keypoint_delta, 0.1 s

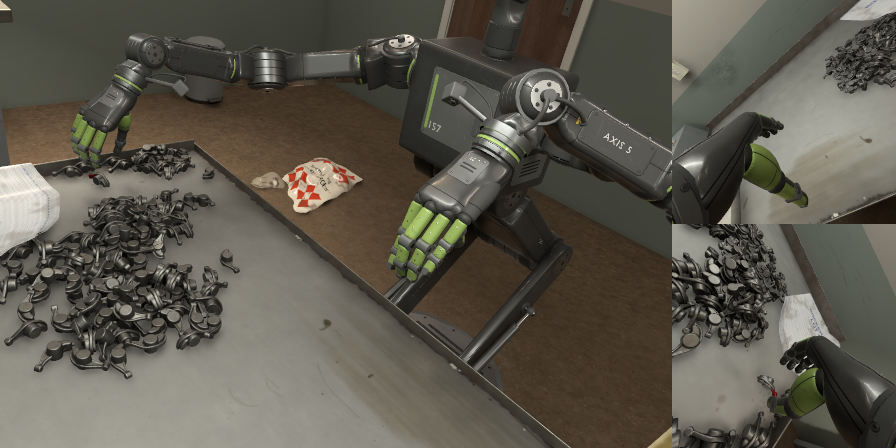R -391 540 1065, -19 98 8, -37 1 -93, 52, tips 15 13 125, 21 80 126, 4 80 125, -13 81 122, -27 83 109. L 176 385 609, 0 100 0, 77 0 64, 96, tips 15 12 123, 21 -106 124, 4 -106 125, -13 -107 122, -28 -104 102. Camera 609, 7 51 86, 99 -14 0

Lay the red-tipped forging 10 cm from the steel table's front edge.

R499502500498500497500499506t500500500i500500500m500500500r500501499l500500500 L500500500500500500500500500
